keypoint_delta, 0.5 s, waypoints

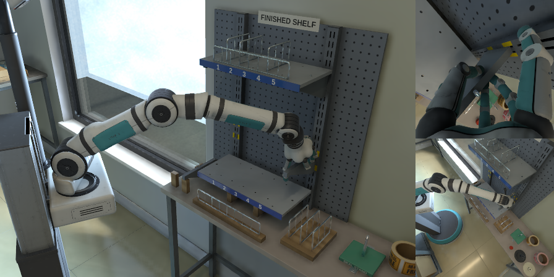R 360 727 1205, 40 80 44, 73 1 -69, 11, tips 0 -15 146, 89 -29 145, 8 10 146, -7 10 146, -89 -29 145. Base. Camera 988, 0 46 89, 100 0 0

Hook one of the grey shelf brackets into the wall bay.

R500505501497500503504500497t500499500i501500500r499500500l499500500 B500500500
